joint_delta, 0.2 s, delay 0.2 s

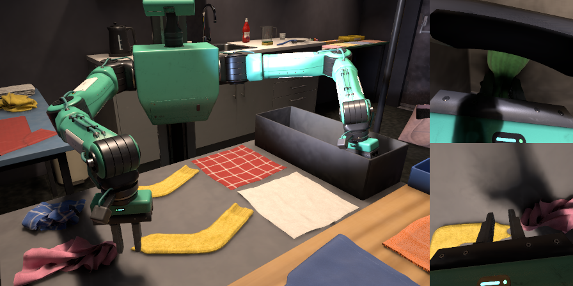R joints 85 15 -76 41 77 -94 32, 808 -201 75, 0 0 -100, -13 -99 0, 26. L joints 104 68 -116 96 80 -76 -41, 592 518 30, 12 20 -97, -93 -31 -18, 23. Torso joints 449. Base. Camera 1364 -139 534, -90 20 -40, 23 97 -2

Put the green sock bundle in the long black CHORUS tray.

L499500501499502499498553 B500500500
